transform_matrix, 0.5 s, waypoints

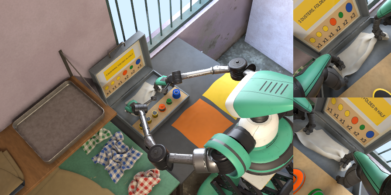R 674 -12 29, -1 4 -100, 99 15 0, 32, tips 14 22 124, 25 70 126, 6 69 125, -10 40 66, -21 39 59. L 680 187 32, 0 -6 -100, -99 14 -1, 30, tips 15 -25 124, 24 -69 125, 6 -69 126, -10 -40 66, -21 -39 60. Base. Camera -218 755 1751, 45 -33 -83, -70 -71 -10
right matrix: -0.147 0.989 -0.008 0.674 0.988 0.147 0.041 -0.012 0.042 -0.002 -0.999 0.029; gripper: 0.032; thumb: 0.014 0.022 0.124; index: 0.025 0.070 0.126; middle: 0.006 0.069 0.125; ring: -0.010 0.040 0.066; little: -0.021 0.039 0.059
left matrix: -0.138 -0.990 0.003 0.680 -0.989 0.138 -0.058 0.187 0.057 -0.010 -0.998 0.032; gripper: 0.030; thumb: 0.015 -0.025 0.124; index: 0.024 -0.069 0.125; middle: 0.006 -0.069 0.126; ring: -0.010 -0.040 0.066; little: -0.021 -0.039 0.060
base: 0.000 0.000 0.000

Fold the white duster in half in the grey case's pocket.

right matrix: -0.147 0.989 -0.006 0.672 0.988 0.147 0.041 -0.019 0.042 0.000 -0.999 0.069; gripper: 0.035; thumb: 0.015 0.021 0.125; index: 0.024 0.069 0.126
left matrix: -0.138 -0.990 0.002 0.678 -0.989 0.138 -0.058 0.193 0.057 -0.010 -0.998 0.071; gripper: 0.029; index: 0.024 -0.070 0.125; ring: -0.010 -0.041 0.065
